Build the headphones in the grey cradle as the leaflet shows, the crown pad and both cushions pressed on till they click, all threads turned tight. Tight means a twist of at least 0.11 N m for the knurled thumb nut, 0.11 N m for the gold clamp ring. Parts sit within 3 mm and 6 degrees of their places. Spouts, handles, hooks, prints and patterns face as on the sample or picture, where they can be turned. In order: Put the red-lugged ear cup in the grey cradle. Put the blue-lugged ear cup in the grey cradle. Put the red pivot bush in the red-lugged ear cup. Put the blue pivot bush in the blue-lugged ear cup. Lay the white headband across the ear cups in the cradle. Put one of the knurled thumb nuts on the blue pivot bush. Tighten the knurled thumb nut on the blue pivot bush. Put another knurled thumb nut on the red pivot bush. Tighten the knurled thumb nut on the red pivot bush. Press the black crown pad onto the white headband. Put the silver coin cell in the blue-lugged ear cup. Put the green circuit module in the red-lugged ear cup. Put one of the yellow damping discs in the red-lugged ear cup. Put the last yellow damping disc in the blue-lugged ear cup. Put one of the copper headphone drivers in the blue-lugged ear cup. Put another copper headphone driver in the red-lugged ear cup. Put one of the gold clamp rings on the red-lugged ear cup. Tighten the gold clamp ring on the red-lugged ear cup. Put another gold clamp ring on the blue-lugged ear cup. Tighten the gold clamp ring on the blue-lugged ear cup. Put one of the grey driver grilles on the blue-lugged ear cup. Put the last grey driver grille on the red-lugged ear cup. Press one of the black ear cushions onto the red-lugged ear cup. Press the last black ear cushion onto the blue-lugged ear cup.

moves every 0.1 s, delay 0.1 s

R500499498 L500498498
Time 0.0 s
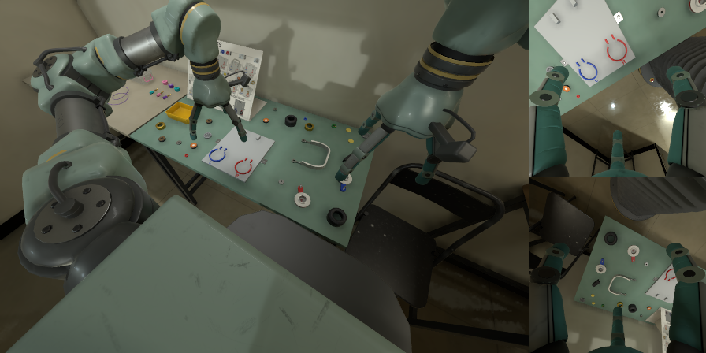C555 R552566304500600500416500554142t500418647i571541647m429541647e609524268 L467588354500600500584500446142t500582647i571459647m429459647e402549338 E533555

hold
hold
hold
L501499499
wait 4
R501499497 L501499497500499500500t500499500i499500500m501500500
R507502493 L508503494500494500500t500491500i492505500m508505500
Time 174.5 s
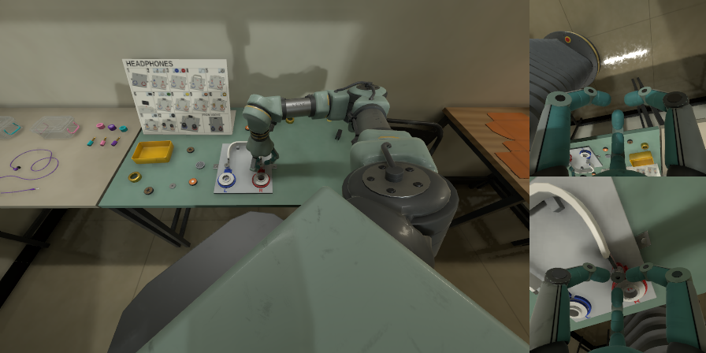C555 R496636357500600500565500424026t500479632i518510632m482510632e566571356 L382597226500600500404500472022t500519633i517490632m483491633e375553157 E459555

R501499499500431500500
R501498499500430500500
R501498499500430500500
R501499500500430500500
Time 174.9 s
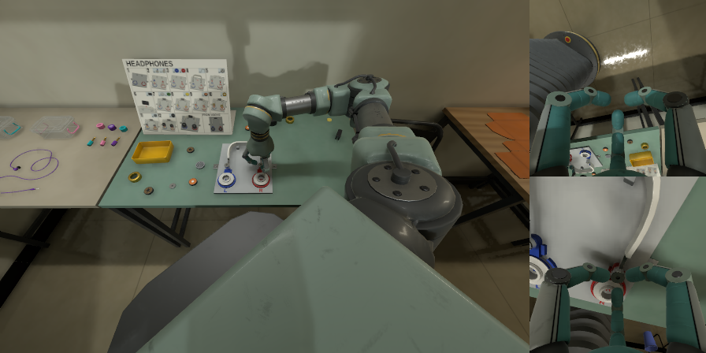C555 R496636357500600501600500496026t500479632i518510632m482510632e565567357 L382597226500600500404500472022t500519633i517490632m483491633e375553157 E459555

R501499500499430500500
R501499500500430499500
R501498499500430500500
R500499499500430500500
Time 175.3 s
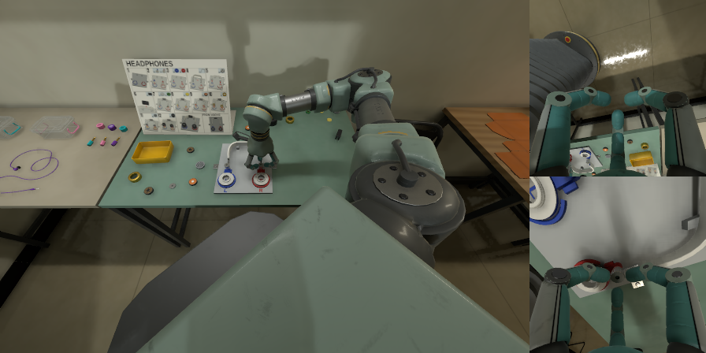C555 R496636357500600500571500570026t500479632i518510632m482510632e565563357 L382597226500600500404500472022t500519633i517490632m483491633e375553157 E459555

R501499499499431500500
R501501499500431500500
R501502500500432500500
R500503499500441500500
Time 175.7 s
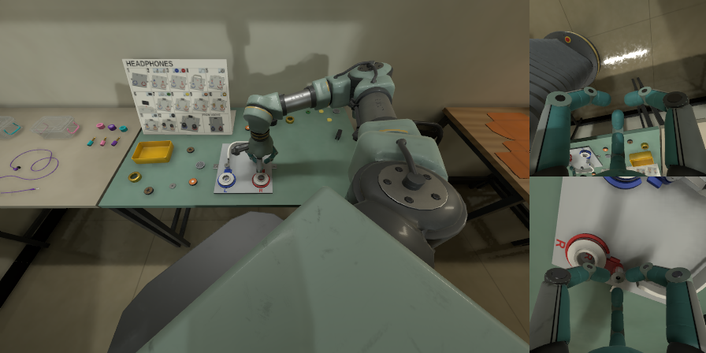C555 R496636357500600500498500600026t500479632i518510632m482510632e564560358 L382597226500600500404500472022t500519633i517490632m483491633e375553157 E459555

R500503500500454500500
R501501500500472500500
hold
R501499499
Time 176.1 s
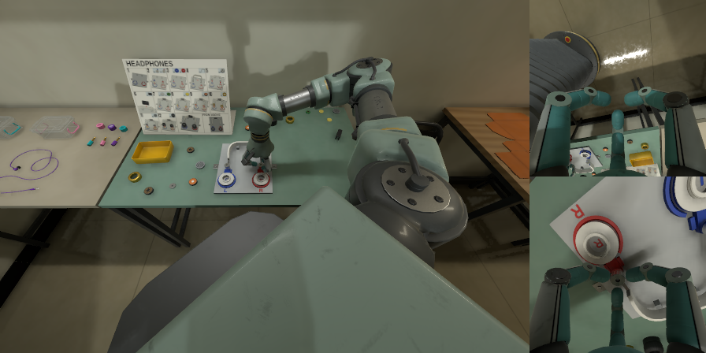C555 R496638357500600500449500586026t500479632i518510632m482510632e563558358 L382597226500600500404500472022t500519633i517490632m483491633e375553157 E459555

hold
hold
R500499499500502500500t500506500i496498500m504499500
R501499499500505500500
R501499500500511500500i496498500m504498500
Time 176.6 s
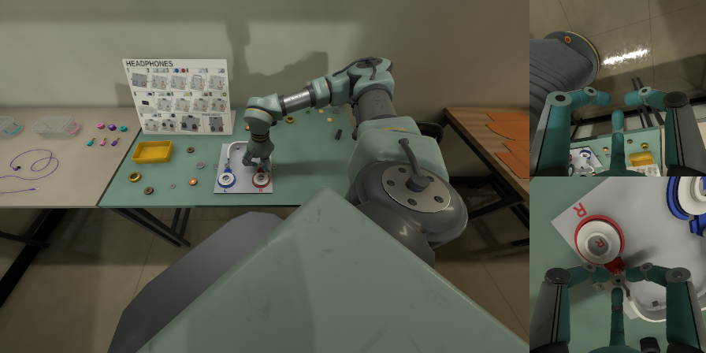C555 R496638357500600500448500585024t500480633i518510632m482510632e563558358 L382597226500600500404500472022t500519633i517490632m483491633e375553157 E459555

R501499500500519500500t500504500i496498500m504498500
R501499500500532500500t500499500i496498500m504498500
R501499499500546500500t500499500i499500500m500500501
R501500499500559500500t500503498i495498497m504497497
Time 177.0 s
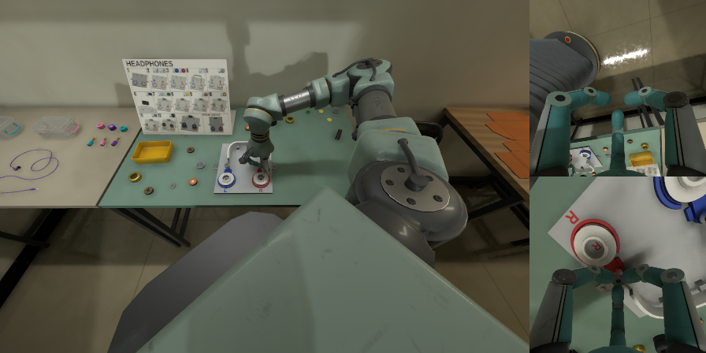C555 R496638357500600500466500594016t500485633i514507633m486508633e563559358 L382597226500600500404500472022t500519633i517490632m483491633e375553157 E459555

R500500499500567500500
R500500499500572500500t500504498m505497497
R500500499501573500500e500509499
R500500499501574500500
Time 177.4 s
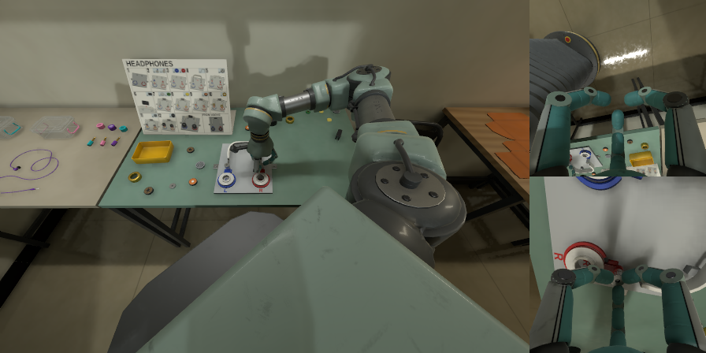C555 R495638357500600500538500593015t500485632i513507632m486509633e564562358 L382597226500600500404500472022t500519633i517490632m483491633e375553157 E459555

R500500499501574500500m505496497
R500500499500574500500
R500500499500574501500
R500500499500574501500
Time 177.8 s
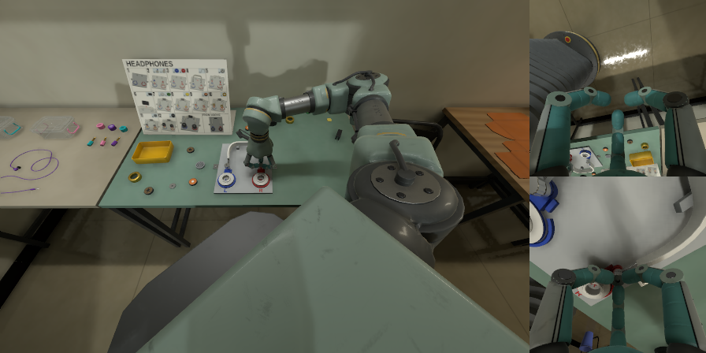C555 R495638357500600500595499531015t500485632i514507632m486509633e564566357 L382597226500600500404500472022t500519633i517490632m483491633e375553157 E459555

R500500499501574500500
R500500499500574500500
R500499499500574500500
R500499499500574500500
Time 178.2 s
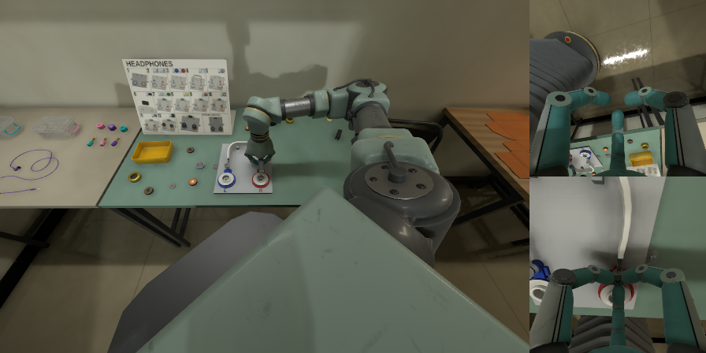C555 R495638357500600500585500448015t500485632i514507632m487509633e565570356 L382597226500600500404500472022t500519633i517490632m483491633e375553157 E459555

R499500499501574500500
R499500499501574500500
R499500499501574500500
R499500499500574500500
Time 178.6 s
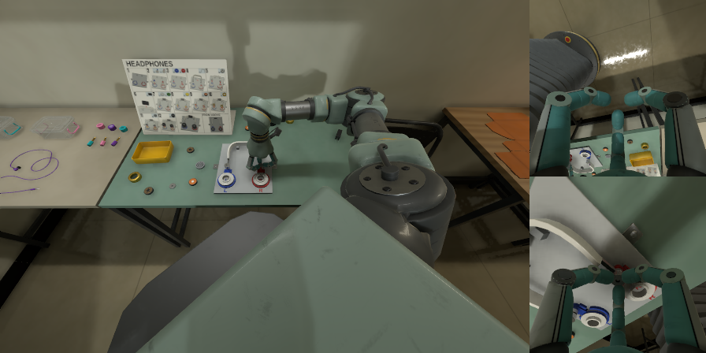C555 R495638357500600500515500401015t500485632i514507632m487509633e565575355 L382597226500600500404500472022t500519633i517490632m483491633e375553157 E459555

R499500500500574500500
R499500500500574501500
R499499500501574500500
R499499500501574500500
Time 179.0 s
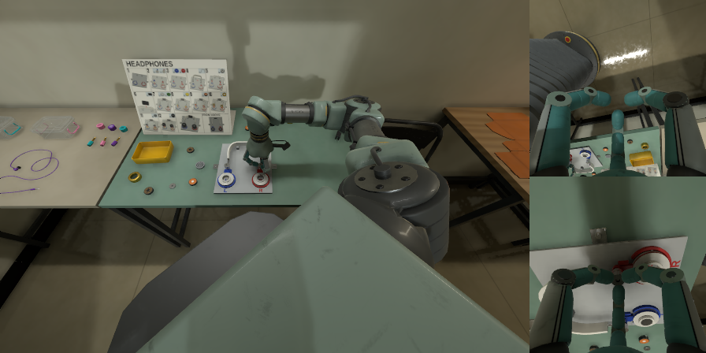C555 R495638357500600500434500425015t500485632i514506632m487509633e565580353 L382597226500600500404500472022t500519633i517490632m483491633e375553158 E459555

R499499500501570500500
R499500500501550501500i494500498m503496497
hold
hold
